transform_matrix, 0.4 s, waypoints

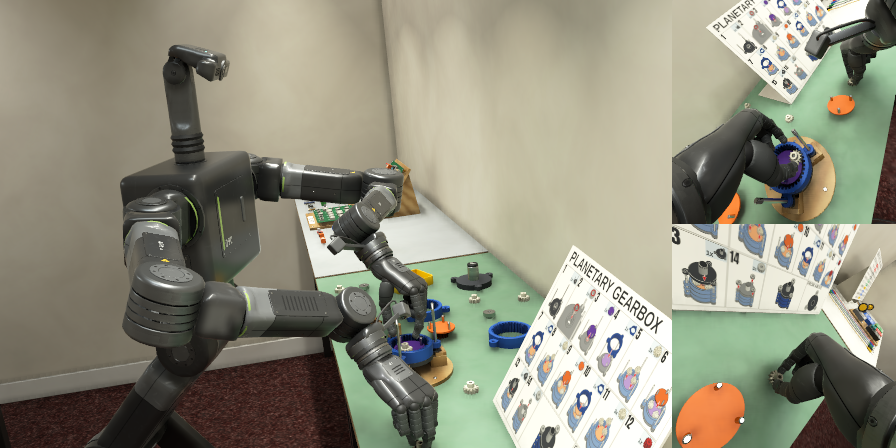R 487 -355 24, 5 -3 -100, 83 -55 6, 3, tips 15 32 125, 16 57 127, 7 43 74, -10 40 67, -21 40 59. L 431 -101 96, -2 -17 -98, -94 33 -3, 20, tips 15 -22 124, 15 -71 125, 7 -44 70, -10 -43 62, -21 -39 56. Base. Camera 669 -1317 628, -26 93 -24, 96 24 -12
right matrix: 0.553 0.832 0.047 0.487 0.833 -0.552 -0.032 -0.355 0.000 0.057 -0.998 0.024; gripper: 0.003; thumb: 0.015 0.032 0.125; index: 0.016 0.057 0.127; middle: 0.007 0.043 0.074; ring: -0.010 0.040 0.067; little: -0.021 0.040 0.059
left matrix: -0.330 -0.944 -0.024 0.431 -0.929 0.329 -0.173 -0.101 0.171 -0.035 -0.985 0.096; gripper: 0.020; thumb: 0.015 -0.022 0.124; index: 0.015 -0.071 0.125; middle: 0.007 -0.044 0.070; ring: -0.010 -0.043 0.062; little: -0.021 -0.039 0.056
base: 0.000 0.000 0.000

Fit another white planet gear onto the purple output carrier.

right matrix: 0.553 0.832 0.046 0.487 0.833 -0.552 -0.032 -0.355 -0.001 0.056 -0.998 0.024; gripper: 0.000; thumb: 0.016 0.040 0.122; index: 0.018 0.046 0.123; middle: 0.007 0.043 0.071; ring: -0.010 0.040 0.064; little: -0.021 0.040 0.057
left matrix: -0.543 -0.838 -0.046 0.447 -0.828 0.544 -0.138 -0.042 0.141 -0.037 -0.989 0.162; thumb: 0.015 -0.023 0.124; middle: 0.006 -0.044 0.073; ring: -0.010 -0.040 0.065; little: -0.021 -0.039 0.059
